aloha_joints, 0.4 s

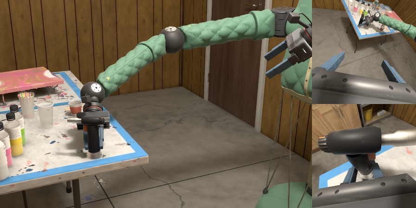R joints 85 14 -103 47 -34 43 -68, 1083 56 41, 22 76 -61, 96 -28 0, 38. L joints 31 53 5 132 -95 91 18, 620 345 335, 54 -53 -65, -56 -80 19, 110. Torso joints 538. Camera 1387 1269 629, -38 -86 -34, -92 40 0
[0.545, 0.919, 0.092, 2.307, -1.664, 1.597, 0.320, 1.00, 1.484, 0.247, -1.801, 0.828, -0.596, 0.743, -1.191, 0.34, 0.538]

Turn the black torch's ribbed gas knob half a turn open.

[0.510, 0.862, 0.015, 2.302, -1.811, 1.469, 0.007, 0.97, 1.491, 0.251, -1.803, 0.838, -0.598, 0.741, -1.182, 0.00, 0.538]
